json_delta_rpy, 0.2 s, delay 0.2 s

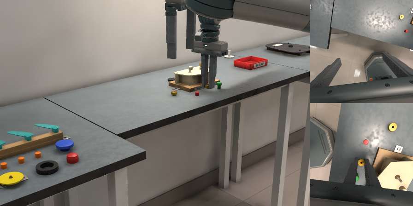R 586 -67 30, 0 0 -100, 96 -29 0, 20. L 559 259 230, 0 0 -100, 0 -100 0, 128. Camera 91 1384 491, 42 -85 -33, -90 -44 -1

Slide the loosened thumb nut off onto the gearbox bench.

{"right": {"position": {"x": -0.1, "y": -0.1, "z": -0.6}, "grip": 0.00}}
